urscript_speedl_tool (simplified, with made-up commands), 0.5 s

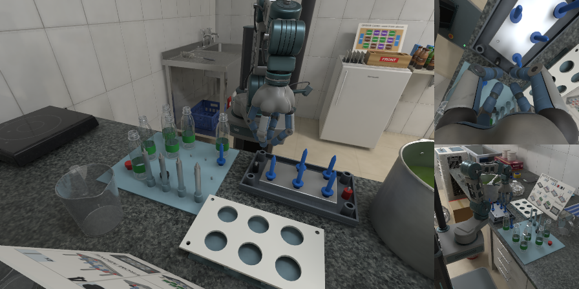R 147 320 530, -2 100 0, -50 -1 -86, 28, tips 0 -23 157, 23 0 157, 0 24 158, -23 0 158. Base. Camera 484, 1 55 84, 100 -1 0

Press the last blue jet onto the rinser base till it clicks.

speedl(in_tool([-0.236, 0.011, 0.027, 0.14, -0.12, 0.60]), a=5)
rq_move(211)
set_thumb([0.000, 0.000, 0.000])
set_index([0.000, 0.000, 0.000])
set_middle([0.000, 0.000, 0.000])
set_ring([0.000, 0.000, 0.000])
set_base([0.000, 0.000, 0.000])
